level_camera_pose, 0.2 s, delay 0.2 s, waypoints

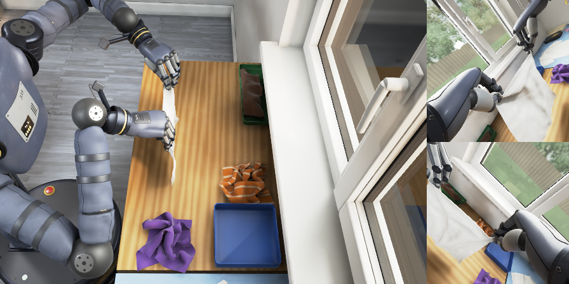R -86 808 603, 29 95 8, 91 -30 27, 0, tips 13 47 123, 21 51 126, 2 49 126, -13 47 122, -28 49 110. L -89 815 803, 39 84 -38, -60 54 59, 0, tips 12 -48 121, 22 -51 125, 5 -55 126, -12 -44 120, -28 -49 110. Base. Camera 1846, 4 80 59, 100 -5 0
R479702401529595508591470527000t500500500i500500500m500500500r500500500l500500500 L478704451539584462440554559000t500500500i500500500m500500500r500500500l500500500 B500500500

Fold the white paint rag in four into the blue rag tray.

R476704399527596507592472527000t508535479i497476488m504488492l500501500 L476707449535587466438549561000t508472483i497519490m500512494
